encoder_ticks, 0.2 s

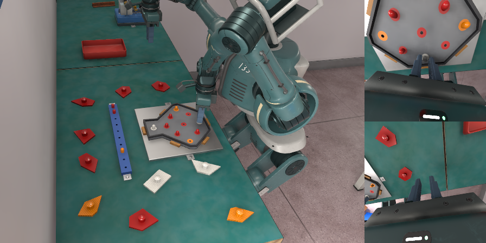R joints 147 82 -121 117 -71 110 -144, 329 -383 173, 0 0 -100, 1 -100 0, 22. L joints 143 -1 -118 132 -54 42 82, 222 2 44, 1 1 -100, -34 -94 -1, 18. Torso joints 253. Base. Camera 588 813 762, -26 -72 -64, -96 28 8
3722,2978,676,3378,1239,3297,407,22,3673,2039,705,3548,1436,2524,2981,18,253,0,0,2048

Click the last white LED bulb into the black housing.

3721,2979,675,3378,1238,3297,407,22,3678,2053,717,3548,1450,2542,2973,18,253,0,0,2048
